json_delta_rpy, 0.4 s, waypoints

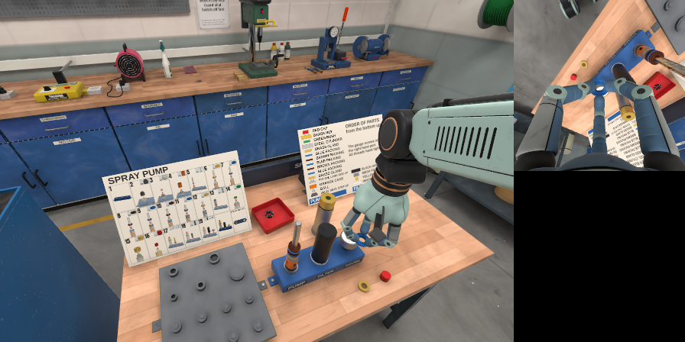R 369 -10 249, 1 0 -100, 83 56 1, 17, tips 0 -15 145, 15 8 145, -16 9 145. Base. Camera 62 212 669, 78 2 -62, 3 -100 0

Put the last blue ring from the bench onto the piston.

{"arm": {"position": {"x": 20.6, "y": 66.3, "z": 49.5}, "rotation": {"roll": -0.1, "pitch": 0.3, "yaw": 9.7}, "grip": 0.02, "thumb": {"thumb_x": 0.0, "thumb_y": 7.4, "thumb_z": -3.8}, "index": {"index_x": -10.5, "index_y": -5.5, "index_z": -5.6}, "middle": {"middle_x": 10.4, "middle_y": -5.5, "middle_z": -5.5}}, "base": {"forward": 0.0, "left": -0.2, "turn_left": 0.0}}
